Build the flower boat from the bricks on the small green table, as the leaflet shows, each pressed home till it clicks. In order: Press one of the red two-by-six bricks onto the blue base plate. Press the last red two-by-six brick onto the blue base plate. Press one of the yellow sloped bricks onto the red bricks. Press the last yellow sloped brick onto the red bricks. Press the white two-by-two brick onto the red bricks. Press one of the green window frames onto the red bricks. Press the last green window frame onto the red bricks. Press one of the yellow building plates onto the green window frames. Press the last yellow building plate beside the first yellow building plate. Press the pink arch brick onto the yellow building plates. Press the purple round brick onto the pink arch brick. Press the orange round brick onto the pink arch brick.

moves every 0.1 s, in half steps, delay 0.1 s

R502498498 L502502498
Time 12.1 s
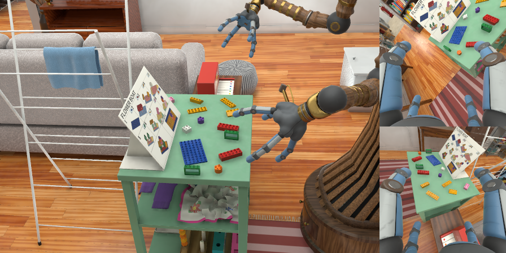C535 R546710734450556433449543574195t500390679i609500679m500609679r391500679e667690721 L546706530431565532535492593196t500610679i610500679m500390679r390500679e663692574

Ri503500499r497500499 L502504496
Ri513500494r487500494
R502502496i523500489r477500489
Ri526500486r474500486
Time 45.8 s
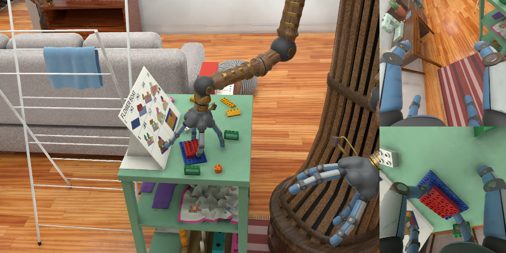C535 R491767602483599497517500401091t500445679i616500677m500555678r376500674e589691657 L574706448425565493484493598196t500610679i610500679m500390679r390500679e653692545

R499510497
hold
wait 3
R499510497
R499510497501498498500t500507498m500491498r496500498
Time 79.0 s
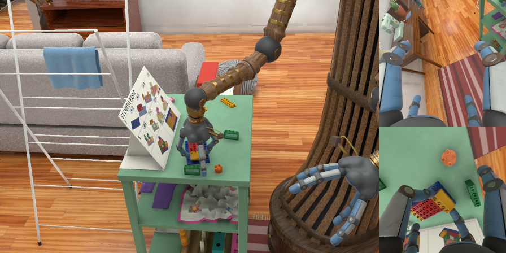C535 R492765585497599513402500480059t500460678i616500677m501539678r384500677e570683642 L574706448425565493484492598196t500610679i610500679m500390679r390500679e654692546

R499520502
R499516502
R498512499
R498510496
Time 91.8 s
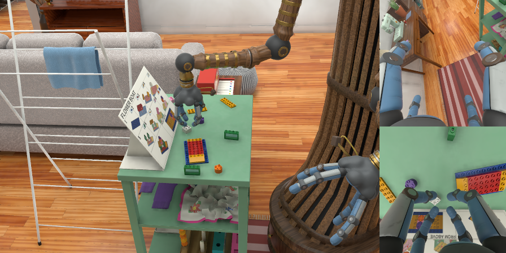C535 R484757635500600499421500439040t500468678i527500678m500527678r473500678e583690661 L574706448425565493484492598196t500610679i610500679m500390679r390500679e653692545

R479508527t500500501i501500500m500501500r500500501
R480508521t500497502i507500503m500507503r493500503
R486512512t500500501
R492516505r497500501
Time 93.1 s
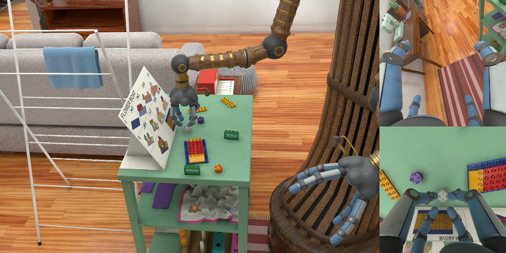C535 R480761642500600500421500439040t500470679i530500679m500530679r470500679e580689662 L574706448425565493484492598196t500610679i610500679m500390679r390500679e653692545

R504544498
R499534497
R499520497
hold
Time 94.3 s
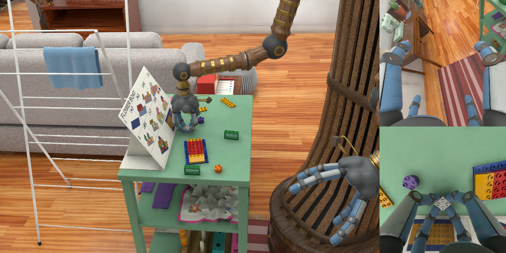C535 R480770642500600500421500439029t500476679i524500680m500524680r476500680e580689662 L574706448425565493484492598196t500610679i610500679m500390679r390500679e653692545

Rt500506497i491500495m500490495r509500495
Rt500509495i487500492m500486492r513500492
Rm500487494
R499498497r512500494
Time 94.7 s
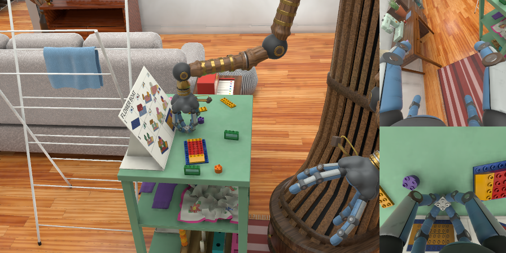C535 R480770642500600500421500439027t500477679i524500679m500523679r477500679e580689662 L574706448425565493484492598196t500610679i610500679m500390679r390500679e653692545

R500482496i488500494
R502466489501506498500
R508464460501518498500
R514470429500530500500
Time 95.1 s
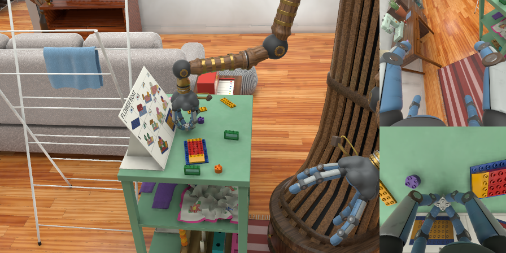C535 R481766641500600500420500440027t500477678i523500679m500523679r477500679e581689662 L574706448425565493484493598196t500610679i610500679m500390679r390500679e653692545

R519478414500534500500
R521484407500536500500
R519486406498536499500
R520488409499534497500
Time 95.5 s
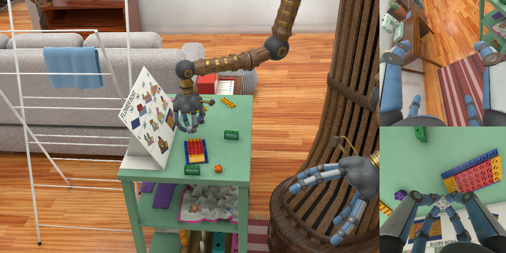C535 R485760624500600500407500463027t500477678i523500679m500523679r477500679e581689658 L574706448425565493484492598196t500610679i610500679m500390679r390500679e653692545

R518492415499532497500
R516496426500528500500
R511506446500522500500
R505516468498514499500
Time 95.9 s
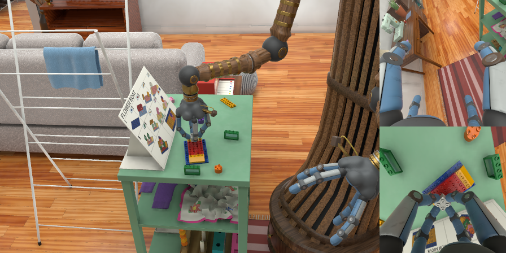C535 R489757606500600500401500487027t500477678i523500679m500523679r477500679e579688653 L574706448425565493484493598196t500610679i610500679m500390679r390500679e653692545

R502518485497508501500
R499518495
R499514497
R499508497
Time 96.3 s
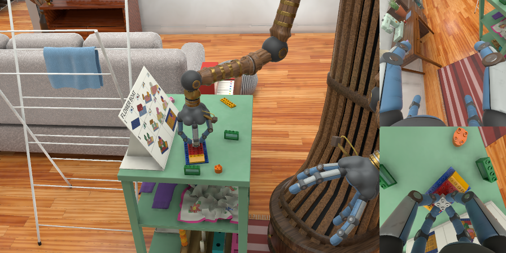C535 R490760601500600500400500494027t500477678i523500679m500523679r477500679e579688652 L574706448425565493484493598196t500610679i610500679m500390679r390500679e654692546

R499506497
hold
hold
hold
R495510497
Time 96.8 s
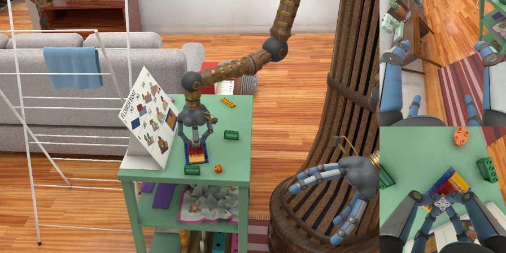C535 R491761601500600499400500494027t500477678i523500679m500523679r477500679e579688652 L574706448425565493484492598196t500610679i610500679m500390679r390500679e654692545

R493516496501498498500
R493514496
R497512498
R499510497
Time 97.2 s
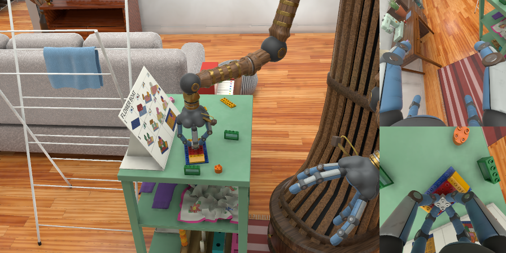C535 R490763601501600500400501493027t500477678i523500679m500523679r477500679e577687652 L574706448425565493484493598196t500610679i610500679m500390679r390500679e653692545

R499510497
hold
hold
R499510497500500500500
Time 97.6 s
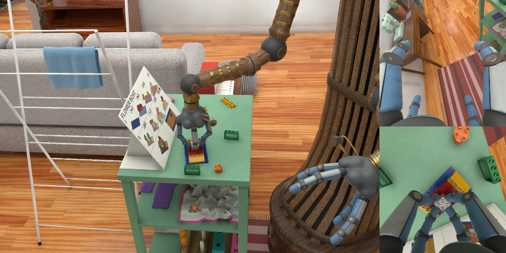C535 R489763601500600499400500493026t500477678i523500679m499523679r477500679e577687652 L574706448425565493484492598196t500610679i610500679m500390679r390500679e654692545

hold
R501508498
hold
Rt500509495i485500492m501485492r515500492
Rt500515492i477500487m501476486r523500486
Rt500518490i472500483m501472483r528500483
R499512497m501472483
R499516497t500518490
R501520498
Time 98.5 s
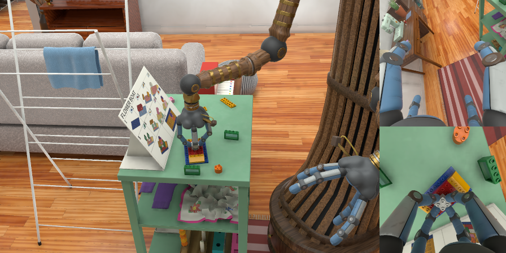C535 R489764601500600499400500493025t500477678i523500678m500522678r478500678e577687652 L574706448425565493484493598196t500610679i610500679m500390679r390500679e653692545

R501524498
R499524497
R499528497
hold
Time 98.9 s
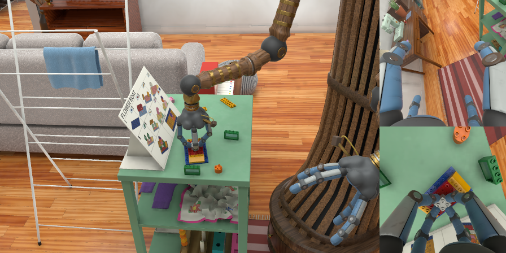C535 R489765601500600499400500493025t500477678i523500678m500522678r478500678e577687652 L574706448424565493484492598196t500610679i610500679m500390679r390500679e653691545

hold
R501528498
hold
hold
R501518498t500514492i479500488m500479488r521500488
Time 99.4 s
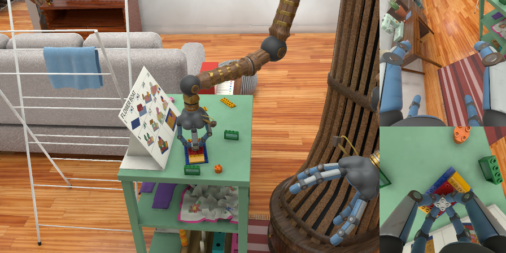C535 R489765601501600499400501493025t500477678i522500678m500522678r478500678e577687651 L574706448425565493484492598196t500610679i610500679m500390679r390500679e653692545

R501508498t500505498i492500497m500492497r508500497
R501506498t500499500i501500500m500501500r499500500
Rt500499500i501500500m500501500r499500500
Rt500499499i501500499m500502499r499500499
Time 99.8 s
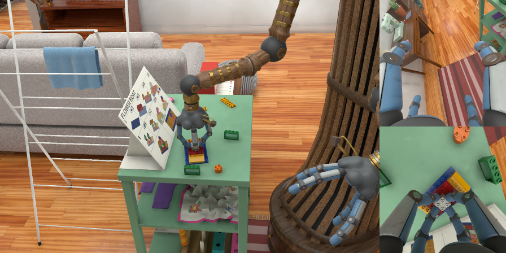C535 R489764601500600499400500493028t500475679i524499679m500523679r476500679e577687652 L574706448425565493484493598196t500610679i610500679m500390679r390500679e653692545

Rt500498500i502500500m500502500r498500500
Rt500496500i504500500m500504500r496500500
Rt500496500i504500500r496500500
Ri504500500m500504500r496500500
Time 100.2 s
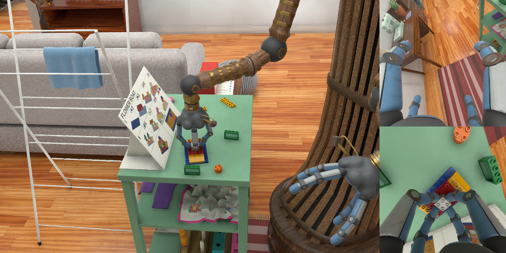C535 R490765601500600499400500493033t500473678i526499678m500526678r474500678e577687652 L574706448425565493484493598196t500610679i610500679m500390679r390500679e653692545

R499502497t500500499
R499486497t500501500r497500501
R499468497m500502500
R498460496t500499501m500501501
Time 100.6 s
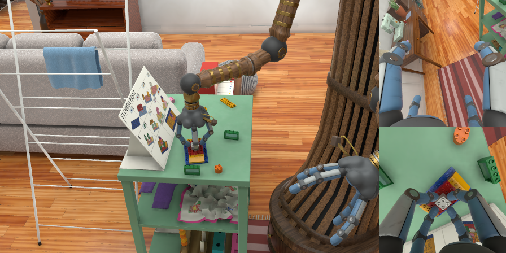C535 R490762601500600499400500493038t500472678i529499678m500529678r471500678e578687652 L574706448425565493484492598196t500610679i610500679m500390679r390500679e653692545

R498462496
R499478497
hold
hold
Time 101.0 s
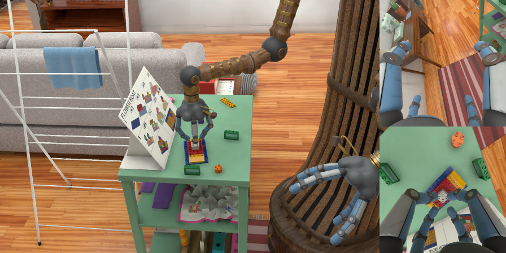C535 R490755601500600499400500493040t500471678i530499678m500530679r471500678e578688652 L574706448425565493484492598196t500610679i610500679m500390679r390500679e654692545

R497504498
hold
hold
Rt500495502i506501503m500504501r493500503
Rt500476507i526501507m500523506r474500507
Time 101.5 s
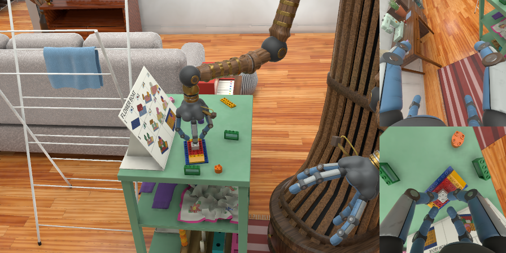C535 R490755601500600499400500493040t500471678i530499678m500530679r471500678e578687652 L574706448425565493484492598196t500610679i610500679m500390679r390500679e653692545

Rt500453507i573500503m500552506r427500503
Rt500444503i597500486m500567501r404500486
Rt500447495i588500472m500559494r412500472
Rt500464493i552500473
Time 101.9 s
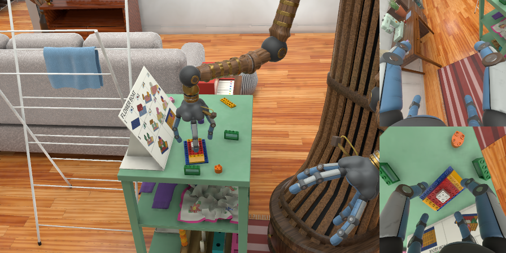C535 R490755601500600499400500493128t500427686i593500685m500574686r407500685e578687652 L574706448425565493484492598196t500610679i610500679m500390679r390500679e653692545

Rt500480494r479500485
Ri508500493r492500493
hold
hold
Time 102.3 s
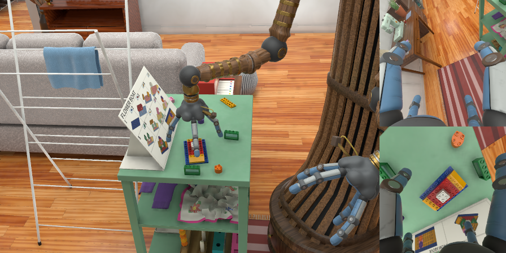C535 R490755601500600499400500493195t500391679i644500659m500609679r356500659e578687652 L574706448425565493484492598196t500610679i610500679m500390679r390500679e653692545

R498504492t500511500m500495500
R498504485t500514500i501500500m500489500
R497502482502502501500t500512500m500489500
R496502479503504499500t500507500m500489500
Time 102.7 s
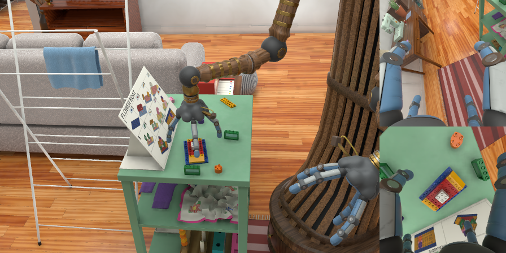C535 R489755600500600499400500493185t500400679i646500657m500604679r354500657e577687651 L574706448425565493484493598196t500610679i610500679m500390679r390500679e653692545

R495502474503504499500t500505500m500489500
R495500469503504499500t500504500m500489500
R495502466503504499500t500505500m500489500
R494502464503506499500t500507500m500489500
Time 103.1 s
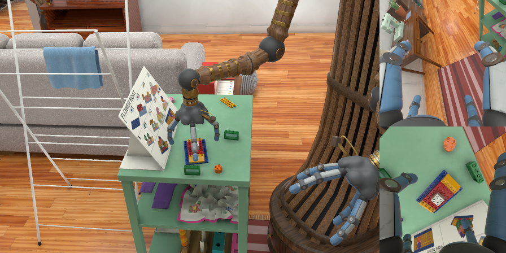C535 R489754595501600502400501496162t500408679i646500657m500590679r354500657e574686649 L574706448425565493484493598196t500610679i610500679m500390679r390500679e653692545

R493502461503506499500t500508500m500489500
R494500459503506499500t500508500m500489500
R493500456502506501500t500507500m500489500
R495502457504506500500t500507500m500489500e485492493
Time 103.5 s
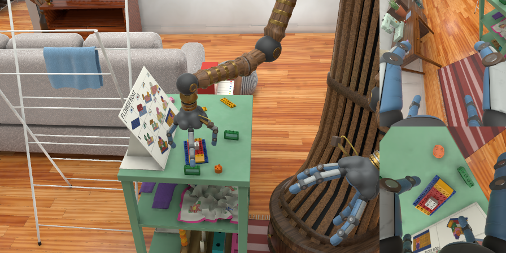C535 R488754587501600504400501501141t500417679i646500658m500577679r354500657e570683643 L574706448425565493484493598196t500610679i610500679m500390679r390500679e654692546

R493502456504506500500t500508500m500488500
R492502458503506499500t500508500m500488500
R494502459503506499500t500508500m500488500
R493500461502506501500t500510500m500487500
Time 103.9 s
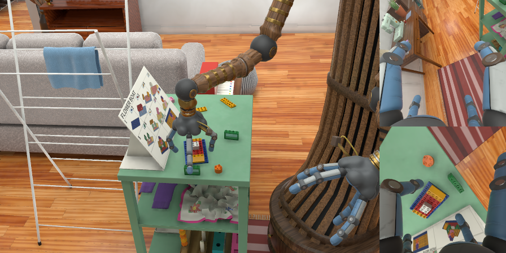C535 R487754578501600507400501506118t500426679i646500658m500563679r354500657e564679638 L574706448425565493484493598196t500610679i610500679m500390679r390500679e654692546

R495502466502504501500t500511500m500487500
R494502471502504501500t500512500m500494500
R496504472503504499500t500512500m500494500
R495504474t500512500
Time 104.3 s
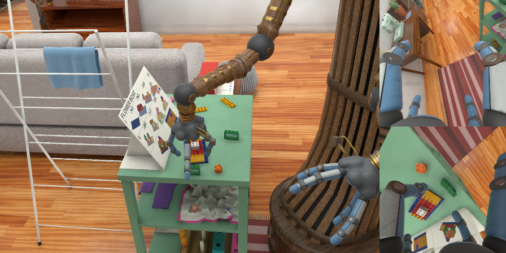C535 R486753572501600509401500510091t500439679i646500658m500549679r354500657e560676633 L574706448425565493484493598196t500610679i610500679m500390679r390500679e654692546

R496504476500502500500t500501499m500497499
R496504479500502500500t500505498i498500501m500490497r502500502
R497510486502502501500t500503500i500500499m500499500r499500500
R498512492502502501500t500504501i501500499
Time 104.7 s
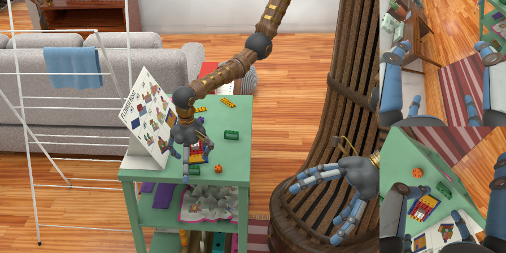C535 R485753567502599510401500512078t500447678i645500658m500545678r355500657e558673629 L574706448425565493484493598196t500610679i610500679m500390679r390500679e654692546

R499512495t500503501
R498514496t500502499i504500496m500498499r501500501
R498512496t500503500i504500496m500501500
R498510496
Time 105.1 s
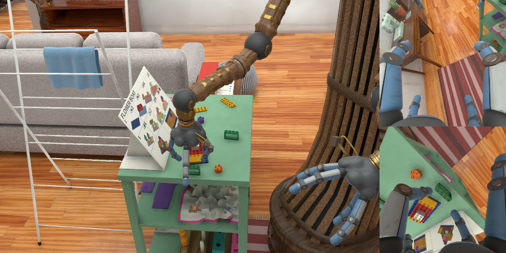C535 R485755566501599511401500513073t500452679i643500660m500545679r353500657e557672628 L574706448425565493484493598196t500610679i610500679m500390679r390500679e654692546

R498510496i503500497
hold
hold
Ri503500497
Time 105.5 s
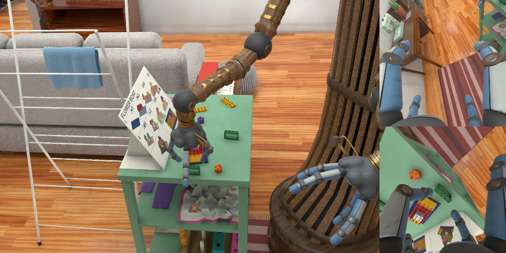C535 R485756566501599511401500513072t500454679i641500662m500545679r354500658e557672628 L574706448425565493484492598196t500610679i610500679m500390679r390500679e654692546

Ri503500497
hold
R498508496i503500497
R502526497i503500497
R505544496i506500494
R502544497
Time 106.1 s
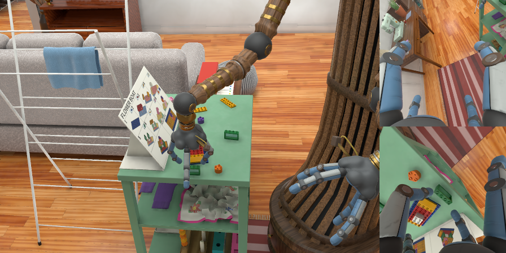C535 R486760566501599511401500513072t500454679i639500664m500546679r354500658e557672627 L574706448425565493484493598196t500610679i610500679m500390679r390500679e654692546

R499536497
R499524497
hold
hold
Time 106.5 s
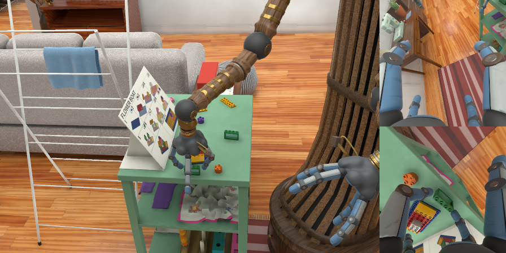C535 R486765566501599511401500513072t500454679i640500663m500546679r354500658e557671626 L574706448425565493484493598196t500610679i610500679m500390679r390500679e654692546

R498504496t500503500m500497500
Rt500505500m500495500
Rt500505500
Rt500505500m500495500
Rt500505500m500495500
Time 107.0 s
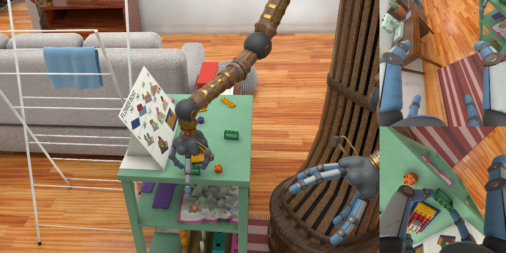C535 R486765566501599511401500513064t500459679i640500663m500542679r354500658e557671626 L574706448425565493484492598196t500610679i610500679m500390679r390500679e654692546

Rt500501500m500499500
Rt500503498i505500496m500495498
Rt500506497i502500498m500490496r504500503
R498502496t500509496i497500503m500487495r508500507
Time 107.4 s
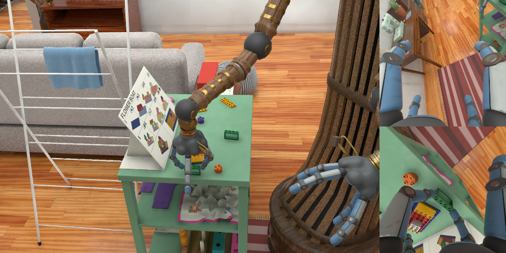C535 R486765566501599511401500513060t500460679i641500662m500540679r354500658e557671626 L574706448425565493484492598196t500610679i610500679m500390679r390500679e654692546

R498486496t500508497i492500506
R499472502t500508497i492500506r508500506
R503464525501494498500i494500505r508500506
R508464554501486498500i493500505r508500506
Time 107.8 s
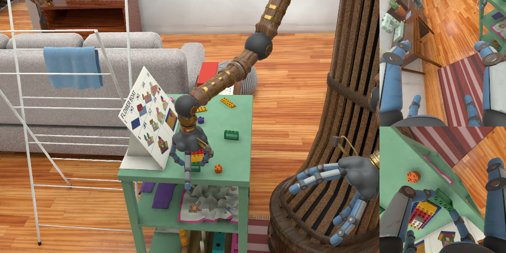C535 R487760568501599510401500512059t500461678i634500668m500539679r364500666e558673628 L574706448425565493484492598196t500610679i610500679m500390679r390500679e654692546

R512470573500484500500i496500503r508500505
R514478578501484498500
R512488570503484499500
R509496555503488499500r505500503
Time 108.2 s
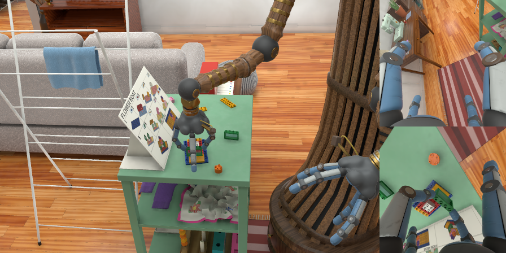C535 R489753584500600509400500500059t500461678i629500671m500539679r373500672e567681640 L574706448425565493484492598196t500610679i610500679m500390679r390500679e654692546

R505508534503492499500r506500503
R501518517503494499500
R500520504
R498516499r504500502
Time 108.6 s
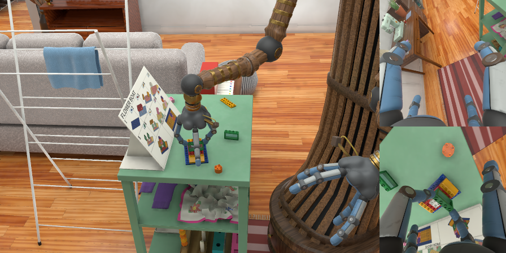C535 R491755591499599510400500493059t500461678i629500671m500539679r379500675e572684646 L574706448425565493484492598196t500610679i610500679m500390679r390500679e653692545

R499512497
R499510497
hold
hold
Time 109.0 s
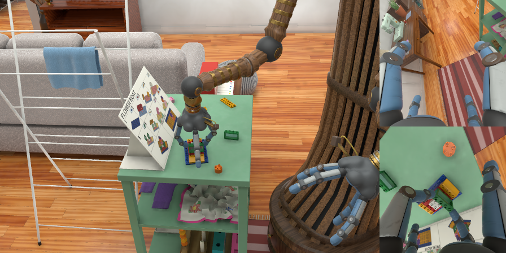C535 R491756591499599511400500494059t500461678i629500671m500539679r382500676e572684646 L574706448425565493484493598196t500610679i610500679m500390679r390500679e654692546

hold
R497508498
R494514499
R497516498
R498512496
